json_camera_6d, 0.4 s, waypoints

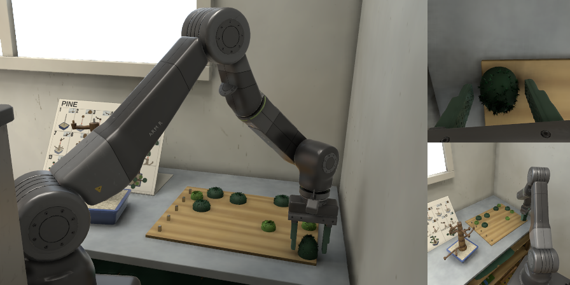R 231 251 980, -2 96 29, -98 -8 18, 62. Base. Camera 555, 2 -96 -29
{"arm": {"position": [0.231, 0.251, 0.980], "rotation": [-0.196, 0.279, -0.940, -0.980, -0.079, 0.181], "gripper": 0.062}, "base": [0.000, 0.000, 0.000]}

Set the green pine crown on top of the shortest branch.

{"arm": {"position": [0.231, 0.259, 0.982], "rotation": [-0.197, 0.281, -0.939, -0.980, -0.077, 0.182], "gripper": 0.042}, "base": [0.000, 0.000, 0.000]}
